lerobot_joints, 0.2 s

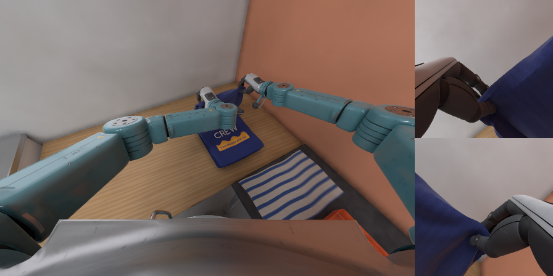R joints 74 35 -92 65 -11 -5 94, 694 -169 1057, 51 26 -82, 73 37 58, 0, tips 22 41 123, 22 58 127, 6 53 125. L joints 65 -4 -86 67 -8 -96 98, 601 17 1055, 51 26 -82, -73 -37 -58, 2, tips 14 -37 124, 22 -54 126, 1 -55 126. Torso joints 432. Base. Head 0 55. Camera 105 0 1478, 57 0 -82, 0 -100 0
{"right_j1.pos": 74.1, "right_j2.pos": 34.7, "right_j3.pos": -92.3, "right_j4.pos": 65.4, "right_j5.pos": -11.4, "right_j6.pos": -5.3, "right_j7.pos": 94.3, "right_grip.pos": 0, "right_thumb_x.pos": 22.0, "right_thumb_y.pos": 41.2, "right_thumb_z.pos": 123.1, "right_index_x.pos": 21.5, "right_index_y.pos": 57.9, "right_index_z.pos": 126.7, "right_middle_x.pos": 6.1, "right_middle_y.pos": 52.6, "right_middle_z.pos": 124.5, "left_j1.pos": 65.5, "left_j2.pos": -3.7, "left_j3.pos": -86.5, "left_j4.pos": 66.7, "left_j5.pos": -8.5, "left_j6.pos": -95.8, "left_j7.pos": 98.3, "left_grip.pos": 2, "left_thumb_x.pos": 13.5, "left_thumb_y.pos": -37.0, "left_thumb_z.pos": 124.0, "left_index_x.pos": 22.1, "left_index_y.pos": -53.9, "left_index_z.pos": 125.9, "left_middle_x.pos": 0.6, "left_middle_y.pos": -54.7, "left_middle_z.pos": 125.9, "t1.pos": 431.9, "forward.pos": 0.0, "left.pos": 0.0, "turn_left.pos": 0.0, "pan.pos": 0.1, "tilt.pos": 54.9}

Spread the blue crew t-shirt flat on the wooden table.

{"right_j1.pos": 73.6, "right_j2.pos": 36.4, "right_j3.pos": -93.2, "right_j4.pos": 67.7, "right_j5.pos": -11.0, "right_j6.pos": -6.2, "right_j7.pos": 94.2, "right_grip.pos": 0, "right_thumb_x.pos": 20.2, "right_thumb_y.pos": 72.3, "right_thumb_z.pos": 106.4, "right_index_x.pos": 19.2, "right_index_y.pos": 29.4, "right_index_z.pos": 112.5, "right_middle_x.pos": 5.2, "right_middle_y.pos": 41.9, "right_middle_z.pos": 118.3, "left_j1.pos": 64.2, "left_j2.pos": -4.1, "left_j3.pos": -86.8, "left_j4.pos": 67.4, "left_j5.pos": -8.8, "left_j6.pos": -96.7, "left_j7.pos": 98.8, "left_grip.pos": 0, "left_thumb_x.pos": 20.2, "left_thumb_y.pos": -74.3, "left_thumb_z.pos": 104.7, "left_index_x.pos": 18.8, "left_index_y.pos": -28.7, "left_index_z.pos": 113.0, "left_middle_x.pos": 4.6, "left_middle_y.pos": -39.9, "left_middle_z.pos": 117.7, "t1.pos": 431.8, "forward.pos": 0.0, "left.pos": 0.0, "turn_left.pos": 0.0, "pan.pos": 0.1, "tilt.pos": 54.9}
